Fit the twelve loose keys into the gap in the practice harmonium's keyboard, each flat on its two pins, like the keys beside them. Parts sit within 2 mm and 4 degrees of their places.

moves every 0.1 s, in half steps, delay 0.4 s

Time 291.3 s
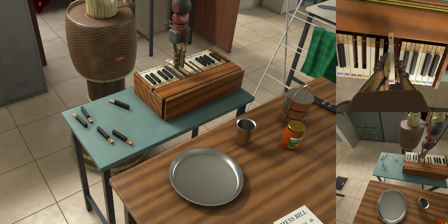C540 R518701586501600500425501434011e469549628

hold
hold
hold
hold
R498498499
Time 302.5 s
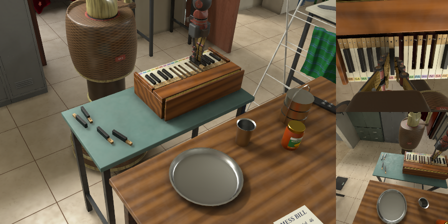C540 R544703605500600500418500443011e482553636

R494496499
hold
hold
hold
hold
R497500501
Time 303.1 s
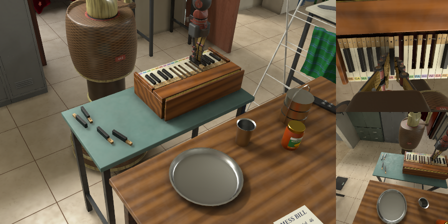C540 R543703605500600500418500443011e482553636

R497502501
R497506501
R497506501
R497508501
R497506501
R497506501
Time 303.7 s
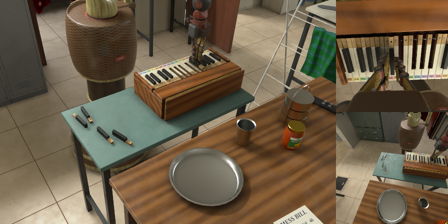C540 R543704605500600500418500443011e482553636

R497506501
R497508501
R497508501
R497508501
R497504501
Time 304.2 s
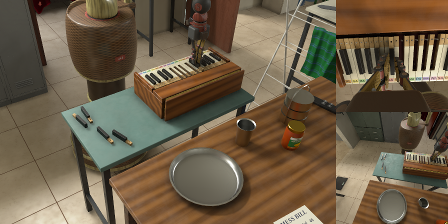C540 R543707605500600500418500443011e483555636

R497496501
hold
hold
hold
hold
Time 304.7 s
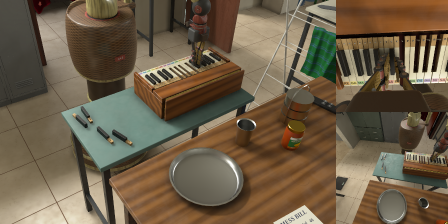C540 R543709605500600500418500443011e485556635

hold
R497496501500500500510
R497496501500500500505
hold
hold
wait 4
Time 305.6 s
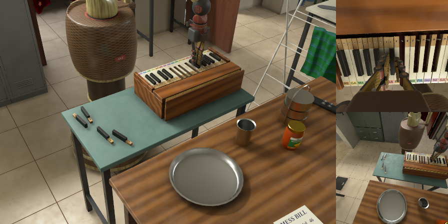C540 R543709605500600499418500443013e485556635

R496480498501500498503
R492466494
R474464473500498500500
R453474448500494500500
R437484422500494500500
R425494406500494500500
R421498402499492502500
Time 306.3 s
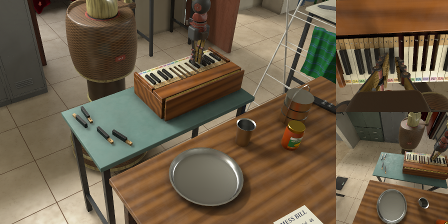C540 R543705604501600500418500443016e482554635

R421496402499492502500
R421496402499492502500
R420496404499492502500
R420498403497492501500
R421498402497492501500
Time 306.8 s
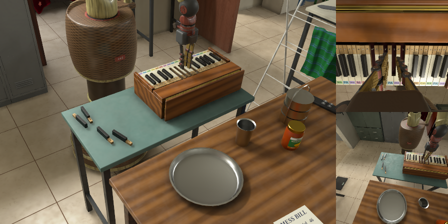C540 R526702584501600501421501438019e473552626

R419498401497492501500
R419496401499492502500
R421496402499492502500
R422498400497492501500
R421504402497492501500
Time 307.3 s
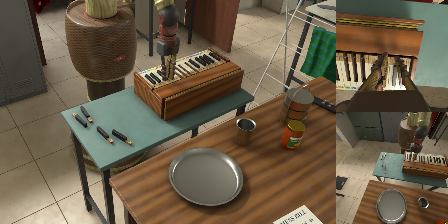C540 R506702558501600501426501433019e463553612

R421512402496492503500
R421542402498492504500
R422576403499492502500
R426598405497494501500
R430600414497494501500
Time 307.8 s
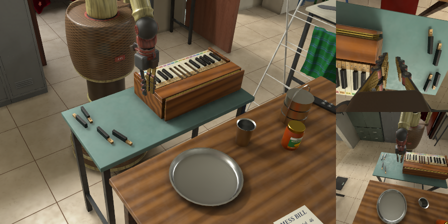C540 R483703528501600501432501427019e451561595

R448576439497494501500
R470544466
R489516487
hold
hold
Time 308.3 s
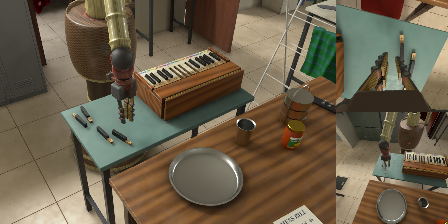C540 R465723505500600502436502423019e445580578

hold
R502498501
hold
R503496504
R504496505
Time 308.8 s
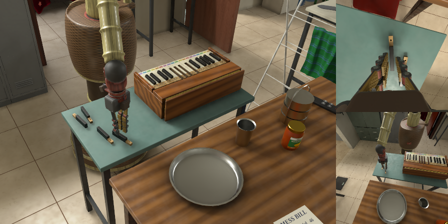C540 R461729500500600501437501422020e443586574

hold
hold
hold
R499502502
R498510504
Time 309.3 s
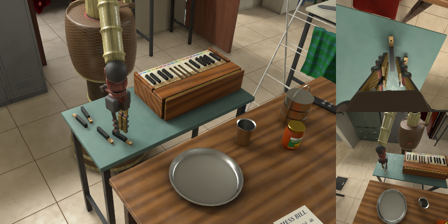C540 R461729500500600500437500422019e443586574

R498518504
R501518503
R501510503
hold
hold
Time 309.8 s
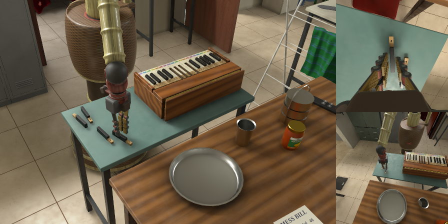C540 R461732500500600500437500422019e443588573

R500494504498500499480
R501496503
hold
hold
R499496502
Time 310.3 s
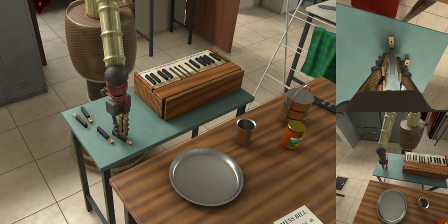C540 R461734501500600500437500422019e443589573

hold
hold
hold
hold
hold
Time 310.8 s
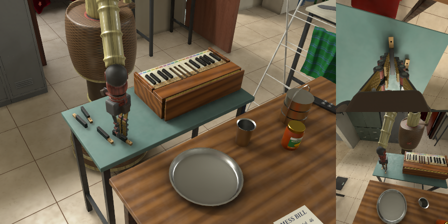C540 R461734500500600500437500422012e443589573

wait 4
R498480504
R500462504
R503430506
R510404516
R527388539502502501500
R549388566502506501500
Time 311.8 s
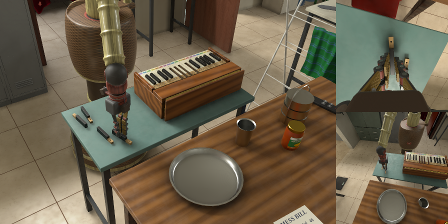C540 R461732500501600500437500422011e443588573

R566400589502506501500
R574418600502508501500
R577452604503508499500
R578480602503508499500
R576496601503508499500
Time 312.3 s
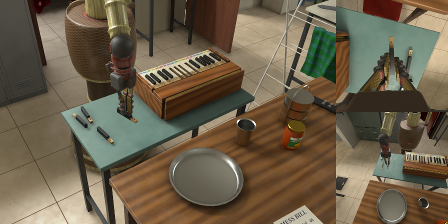C540 R468706510500600499435499424011e444569585

R576500601503508499500
R575500603503508499500
R575498603503508499500
R575498603503508499500
R575498603501508498500
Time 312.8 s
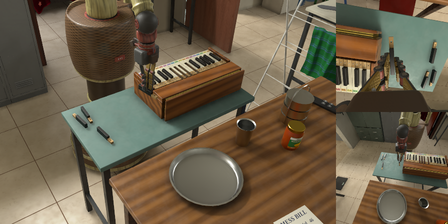C540 R488698536500600499430499429011e453555603

R575498603501508498500
R573498602503508499500
R573500602504508497500
R574498600504508497500
R574498600501508498500
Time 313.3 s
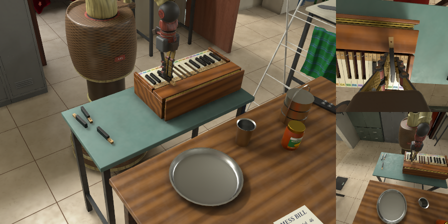C540 R509698563499600499425499434011e462550616

R570498598501508498500
R561502586503506499500
R548506568503504499500
R527518539
R509526514501502498500
